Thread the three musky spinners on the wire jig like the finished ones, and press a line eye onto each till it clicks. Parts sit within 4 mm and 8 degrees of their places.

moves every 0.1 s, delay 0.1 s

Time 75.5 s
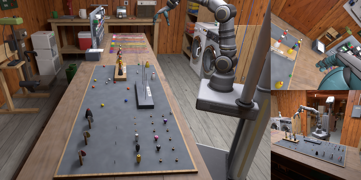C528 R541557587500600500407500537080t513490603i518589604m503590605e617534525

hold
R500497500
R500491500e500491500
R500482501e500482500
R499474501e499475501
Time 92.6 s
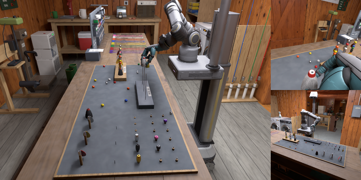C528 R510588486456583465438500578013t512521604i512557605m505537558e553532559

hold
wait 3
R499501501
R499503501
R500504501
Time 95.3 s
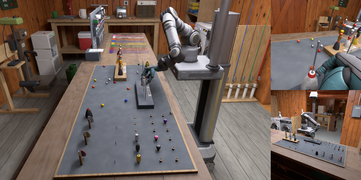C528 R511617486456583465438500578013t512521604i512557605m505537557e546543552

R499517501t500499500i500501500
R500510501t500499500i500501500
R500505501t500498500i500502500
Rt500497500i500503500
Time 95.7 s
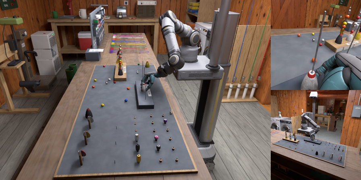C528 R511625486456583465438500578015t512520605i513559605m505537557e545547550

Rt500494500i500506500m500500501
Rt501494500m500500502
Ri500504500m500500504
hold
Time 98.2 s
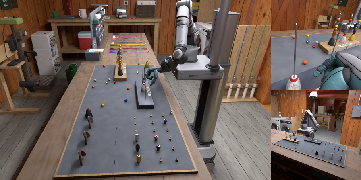C528 R516619492456583465438500578025t513513605i513565605m505537562e568530546

Re528500489
Re528501489
Re528503489
Re528504489
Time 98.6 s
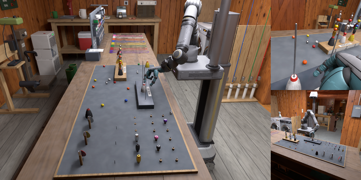C528 R516619492456583465438500578025t513513605i513565605m505537562e579530542

Re528506489
Re529508489
Re529510489
R503496510501499501500t500505500i500495500e527504498
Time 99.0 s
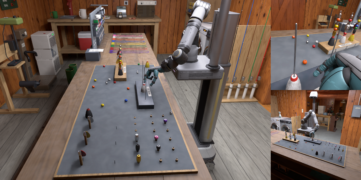C528 R516619492456583465438501578025t513513605i513565605m505537562e589532538

R510492525502497501500e523490513
R512489538503493501500t500505500i500495500e518479525
R508488541505489501500t500505500i500495500
R500488538507486502500t500503499i500496499
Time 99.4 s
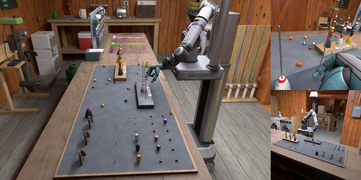C528 R519617499457583465435498576019t513517605i513561605m505537562e598529541

R491487533509483502500t500504499i500495499m500500498
R484486529510482502500t500499500i500499500m500499500
R478485526510481502500t500503500i500497500m500500499
R475484524510481503500t500502500m500500498
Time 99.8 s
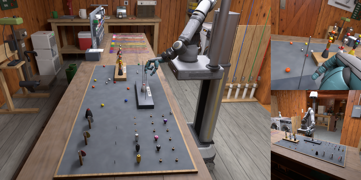C528 R518613510461585465423491563013t513521604i513557605m505537561e598522552

R472483522510480503500t500501500i500499500m500500501e492490519
R471482519509480503500i500502500e491492518
R470481518509480502500m500500502e489492518
R470480518510481502500e486492521
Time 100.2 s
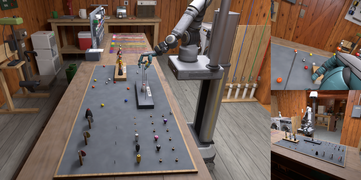C528 R508606519468589467409481537011t513522604i513556605m505536561e595518559

R469478519510481503500
R470476519510480503500
R470474521509480503500
R471473523510480502500
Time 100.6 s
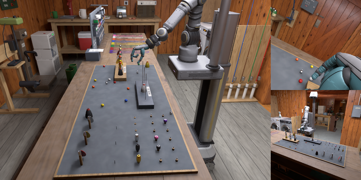C528 R497599526473592471404475511013t513521604i513557605m505536562e589515568

R471472525510481502500
R472473527510480502500
R472474531509481503500
R472476534509481503500e491501498
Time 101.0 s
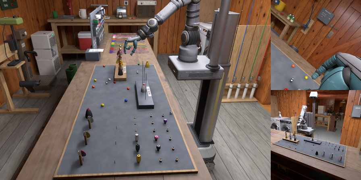C528 R487589534478595477405474483013t513521604i513557605m505536562e585513577

R473479535509480503500e490503476
R472483534509480503500e482505465
R472488536510480503500
R473493538510480502500
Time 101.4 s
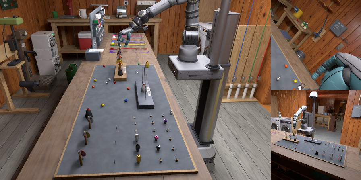C528 R477581547479596483413474457013t513521604i513557605m505536562e581514573

R474500539510480502500
R475507537509481502500
R476514536509482502500
R477521534509481502500
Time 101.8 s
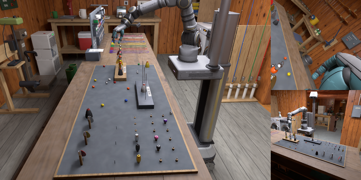C528 R469580559480597489426478437013t513521604i513558605m505536562e567520565

R477528533509481502500
R477534532509481502500e454532508
R477539531509481502500e456536511
R477542529509480503500
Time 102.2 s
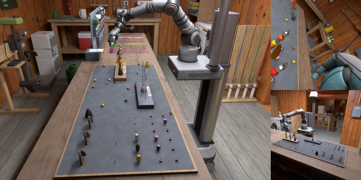C528 R459590572479598497447486417013t513521604i513558605m505536562e550530567

R477544529509480503500
R477546528509482503500
R478547528508484502500
R480544524506488502500
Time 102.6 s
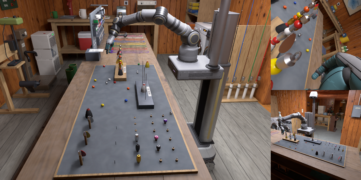C528 R451606583476597503469495405013t513521604i513558605m505536562e536545574

R482539520
R486531514
R491522509
R495513506
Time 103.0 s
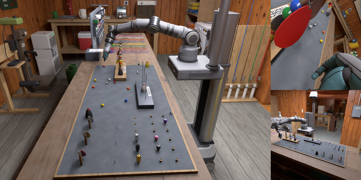C528 R444621591475597505480500402013t513521604i513558605m505536562e528560584

R498506503
hold
R500500500
hold
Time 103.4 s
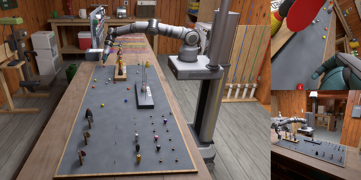C528 R443624592474597505480500402013t513521604i513558605m505536562e527563586

hold
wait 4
R499506501
R498513501
R497517501
